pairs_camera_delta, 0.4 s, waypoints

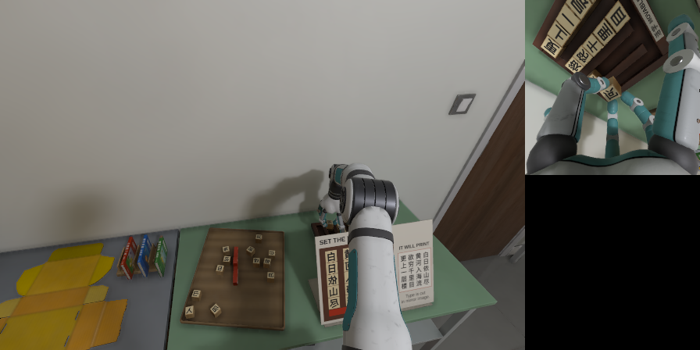R 287 201 1054, 0 81 58, -100 -2 2, 27, tips 0 -22 147, 102 -33 138, 13 18 146, -12 17 146, -105 -34 136. Base. Camera 876, 0 -81 -58

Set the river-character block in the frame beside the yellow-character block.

position x=+21 y=+19 z=+21 rotation rx=+0.4 ry=-6.2 rz=-4.8 grip=-14 thumb thumb_x=+0 thumb_y=+4 thumb_z=-2 index index_x=+0 index_y=+0 index_z=+0 middle middle_x=-1 middle_y=-2 middle_z=-1 ring ring_x=+1 ring_y=-2 ring_z=-1 little little_x=-3 little_y=+0 little_z=-3 | base forward=+0 left=+0 turn_left=+0.0
